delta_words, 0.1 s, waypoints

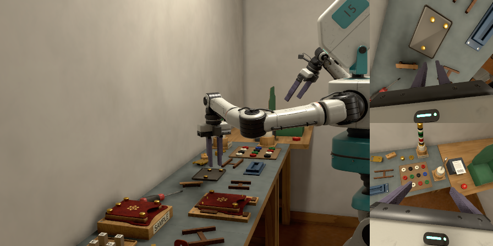R 553 207 1988, -43 82 38, 66 0 75, 128. L 108 419 1536, 1 100 0, 96 -1 28, 29. Base. Camera 1338, -1 16 99, 100 4 0

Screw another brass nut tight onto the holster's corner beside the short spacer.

R right 0 tipaway 0 L left 7 away 66 ccw 15 B500500500
